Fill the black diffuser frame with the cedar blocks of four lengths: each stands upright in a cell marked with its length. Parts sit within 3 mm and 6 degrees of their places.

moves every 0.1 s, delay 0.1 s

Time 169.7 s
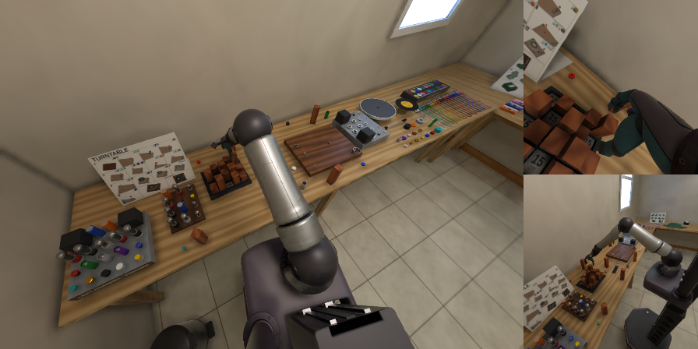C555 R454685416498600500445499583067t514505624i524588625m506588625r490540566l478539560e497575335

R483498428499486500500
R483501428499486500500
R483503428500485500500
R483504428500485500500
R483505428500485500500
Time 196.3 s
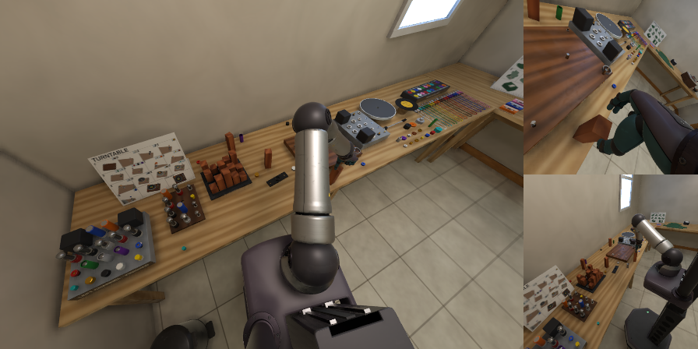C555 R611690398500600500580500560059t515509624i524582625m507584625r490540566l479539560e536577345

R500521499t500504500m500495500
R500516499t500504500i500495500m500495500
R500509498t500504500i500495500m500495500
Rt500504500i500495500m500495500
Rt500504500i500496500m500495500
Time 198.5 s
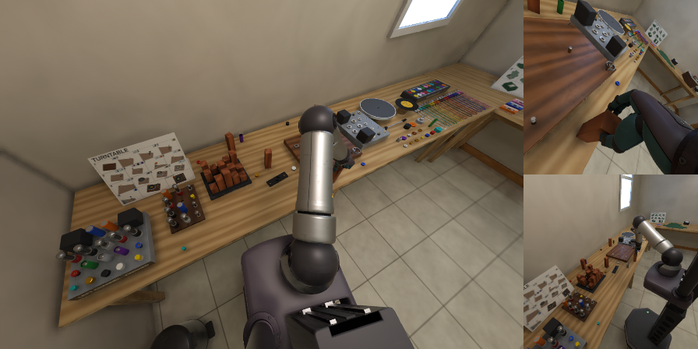C555 R610697398500600500580500560035t515520624i524569625m506570625r490541557l479541553e541580346

R489462498500494500500
R477452499500491500500r500502499
R461449499500487500500e475458475
R448453499500485500500e475456471
R438461498500483500500e477459469
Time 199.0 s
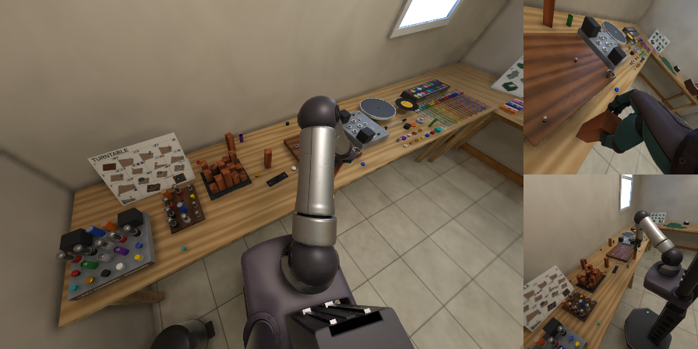C555 R605684398501600500575499566035t515520624i524569625m506570625r490543556l478542551e537568340

R433469499500482500500e480462468
R430475499500481500500e483468470
R428480500500481501500e485472472
R427483501499480501500e486477474
R426486502499480500500e487481477
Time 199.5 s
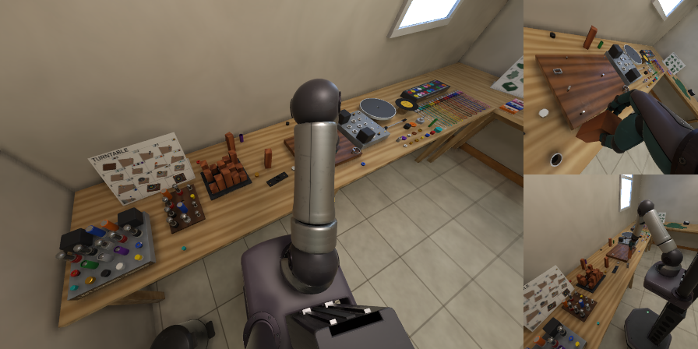C555 R579671398501600501557499582035t515520624i524569625m506570625r490543556l478542551e530553328

R426488503500479500500e487485481
R426490504500479500500
R426491505500478500500
R426493507500478500500
R426493508500478501500
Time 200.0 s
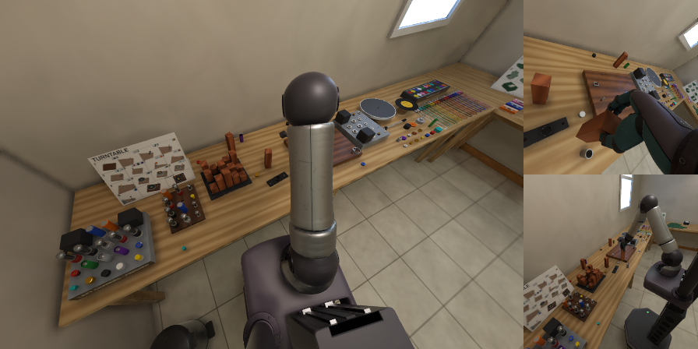C555 R549667400501600500531500595035t515520624i524569625m506570625r490543556l478542551e524547320

R426493510500478501500
R427493511500479501500
R427493513500479500500
R427493514500479500500
R428492516500480500500
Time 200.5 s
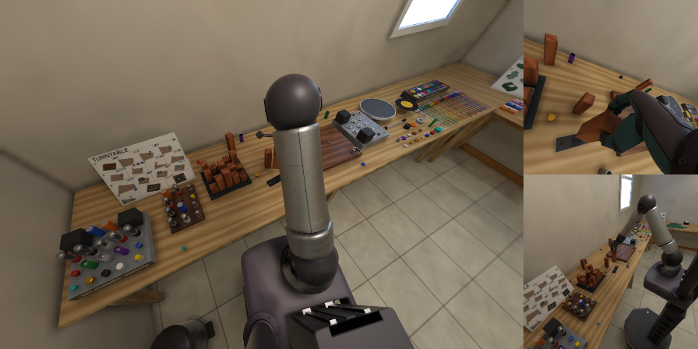C555 R520664404501600500502500600035t515520624i524569625m506570625r490543556l478542551e515547318

R428493516500480500500
R428493517500481500500e470515503
R429493518500481501500e470518505
R429493519501482501500
R430493520501483501500
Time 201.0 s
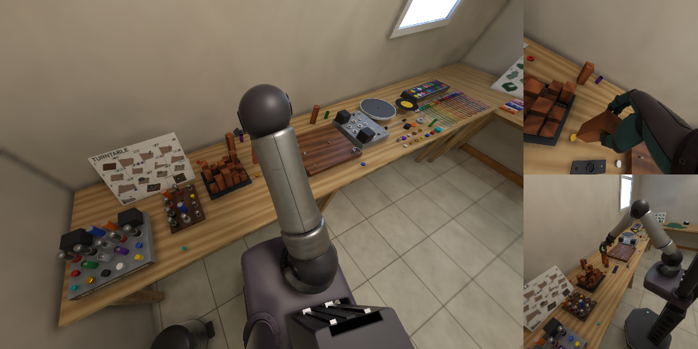C555 R491662411501600500474501597035t515520624i524569625m506570625r490543556l478542551e503552318

R432493519501485500500
R442496516500487500500
R455498512500490500500
R473500508
hold
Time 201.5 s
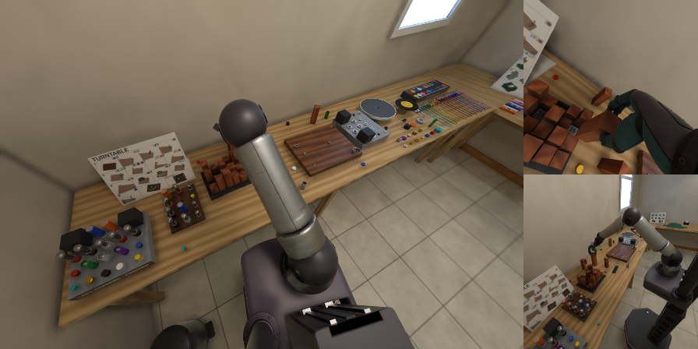C555 R466660418501600500455501589035t515520624i524569625m506570625r490543556l478542551e493561321

R496499501
hold
hold
hold
hold
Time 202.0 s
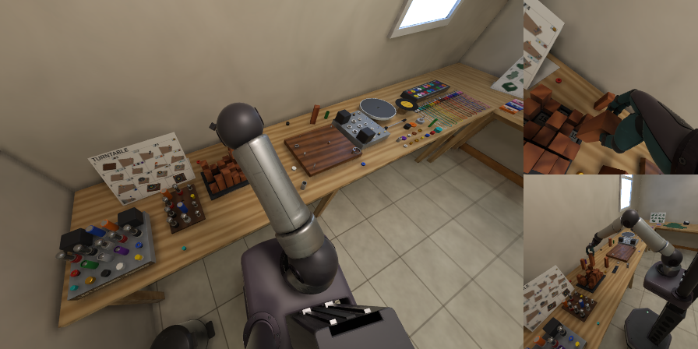C555 R462660419501600500453500588035t515520624i524569625m506570625r490543556l478542551e491563322

hold
R503498499
hold
R503498500
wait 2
R502499499
hold
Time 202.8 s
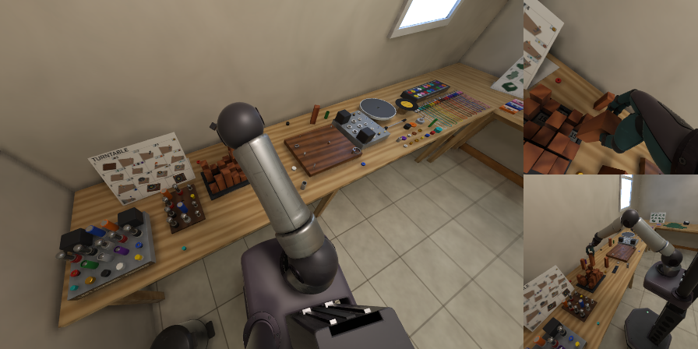C555 R462660420501600500453500588035t515520624i524569625m506570625r490543556l478542551e492562322

hold
R502505498501500501500
R502514498
R502529498
R501543498501500500500
R501553498
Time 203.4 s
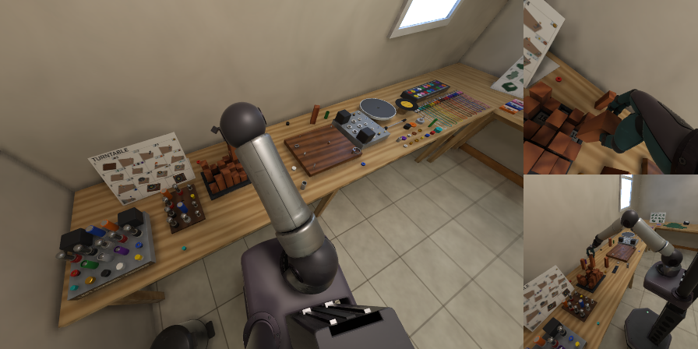C555 R462666419500600501453499588035t515520624i524569625m506570625r490543556l478542551e493563324

R501556499
R501550499
R501540499
R501525499
hold
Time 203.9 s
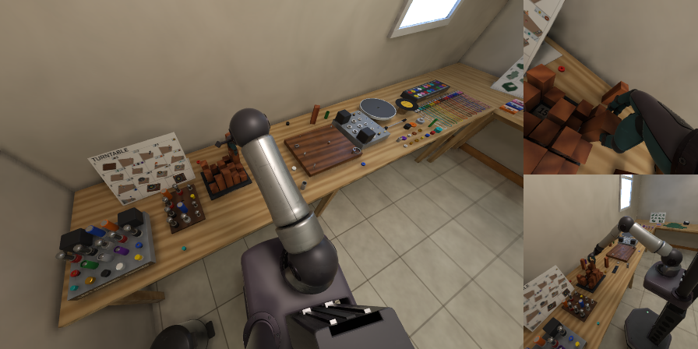C555 R462686419501600501453499588035t515520624i524569625m506570625r490543556l478542551e495573333

hold
hold
hold
R502499499
R502500499
R502506499
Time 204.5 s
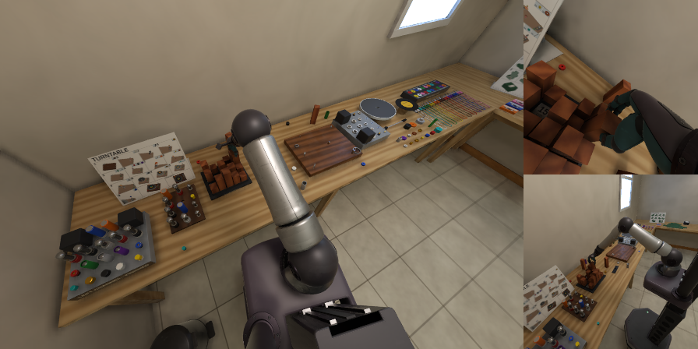C555 R462688419500600502453499588035t515520624i524569625m506570625r490543556l478542551e496575334

R502512499
R502516499
R502516499
R502511499
R501506498
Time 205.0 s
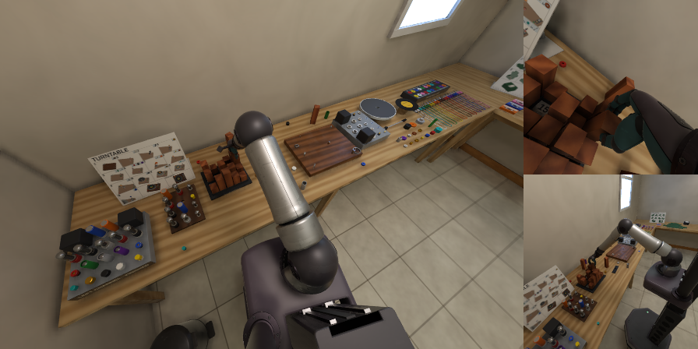C555 R463693419500600502453499588035t515520624i524569625m506570625r490543556l478542551e497578337

hold
R501500499
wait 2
Rt500510499i499494499m500495499
R501499499t500500501i500500501m500499500
Rt500498500i500502500m500502500
Rt500497500i500504500m500504500
R502499499t500491499i500512499m500512499r500499502l500499501
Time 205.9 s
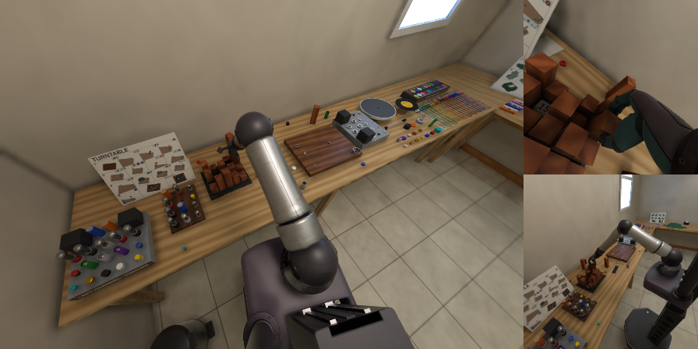C555 R462694419500600502453499588037t514518625i524570626m506570625r490543556l478542551e498579337

Rt501486500i500517500m500517500r500500504l501497503
Rt501490500i500513500m500513500r500499503l501498505
Rt500496500i500506500m500506500r500498506
R501497499l500500502
R501489499r500501503l500500502e493495494
